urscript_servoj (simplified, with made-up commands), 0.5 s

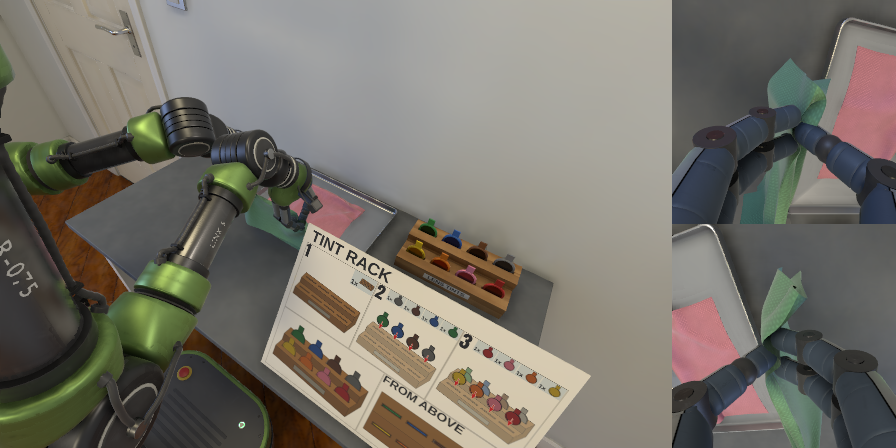R joints -20 -18 121 -24 -61 -147, 429 -145 149, 14 0 -99, -98 17 -14, 0, tips 0 -14 145, 12 0 147, -12 -1 146. L joints -43 -7 111 -35 -72 -130, 428 1 148, 13 0 -99, 99 11 13, 0, tips 0 16 144, 12 3 145, -12 4 145. Torso joints 748. Base. Camera 50 -463 661, 60 35 -72, 56 -82 7
right: servoj([-0.3419, -0.3111, 2.1080, -0.4107, -1.0610, -2.5606])
right: rq_move(255)
right: set_thumb([0.000, -0.014, 0.145])
right: set_index([0.012, 0.000, 0.147])
right: set_middle([-0.012, -0.001, 0.146])
left: servoj([-0.7435, -0.1137, 1.9320, -0.6185, -1.2522, -2.2611])
left: rq_move(255)
left: set_thumb([0.000, 0.016, 0.144])
left: set_index([0.012, 0.003, 0.145])
left: set_middle([-0.012, 0.004, 0.145])
set_torso([0.748])
set_base([0.000, 0.000, 0.0000])

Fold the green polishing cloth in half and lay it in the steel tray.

right: set_thumb([0.000, -0.005, 0.142])
right: set_index([0.012, -0.006, 0.144])
right: set_middle([-0.012, -0.006, 0.144])
left: rq_move(254)
left: set_thumb([0.000, 0.012, 0.142])
left: set_index([0.012, 0.006, 0.144])
left: set_middle([-0.012, 0.007, 0.144])
set_base([0.000, 0.000, -0.0001])
